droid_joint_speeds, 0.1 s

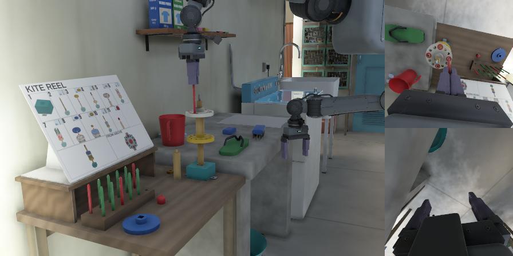R joints 9 -7 -40 76 -2 -87 42, 389 52 704, 0 0 -100, 0 -100 0, 94. L joints 16 129 -39 124 -54 21 157, 263 545 1054, -1 0 -100, -71 71 0, 6. Torso joints 443. Base. Camera -897 925 1147, 93 -30 -21, -31 -95 -3

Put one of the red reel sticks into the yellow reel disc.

[0.01, 0.00, 0.00, -0.01, 0.00, 0.00, 0.00, 0.00, -0.16, -0.32, -0.15, -0.06, 0.12, -0.38, -0.01, 1.00, 0.000, 0.000, 0.000, 0.00]
